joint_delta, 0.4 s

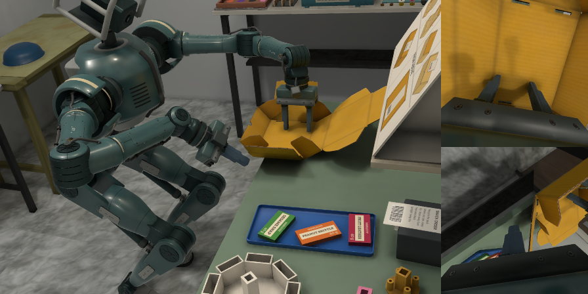R joints 102 62 -107 134 -137 58 -78, 473 -172 779, 72 22 -66, 6 92 38, 0. L joints 85 18 -75 68 -93 93 -41, 560 59 753, 0 -17 -99, -100 1 0, 58. Torso joints 156. Base. Camera 907 -1183 1529, -37 76 -53, 92 36 -14

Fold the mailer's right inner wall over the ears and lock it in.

R519510494499536508451540 L506498500499505509497540 B500500500
